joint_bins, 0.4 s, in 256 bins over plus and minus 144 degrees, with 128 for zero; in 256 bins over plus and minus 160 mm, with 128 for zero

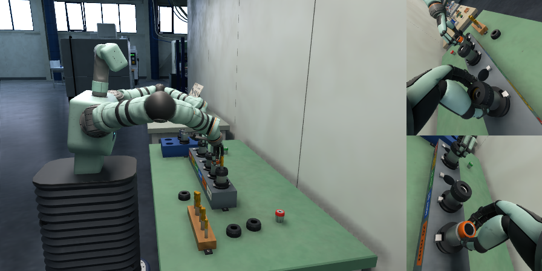R joints 104 73 -104 105 113 -34 5, 532 -179 145, 0 0 -100, 63 77 0, 24, tips 13 20 104, 21 57 105, 5 54 105. L joints 91 60 -83 93 134 -57 -26, 528 111 145, 0 1 -100, -14 99 1, 42, tips 13 -14 104, 20 -69 105, 5 -68 105. Torso joints 222. Camera 240 -1313 576, 19 95 -26, 98 -20 1

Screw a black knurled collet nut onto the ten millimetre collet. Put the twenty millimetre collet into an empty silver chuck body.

128 128 128 128 128 128 128 27 128 130 127 128 127 128 128 128 128 125 113 139 106 147 84 105 88 128 133 130 128 126 129 129 126 129 128
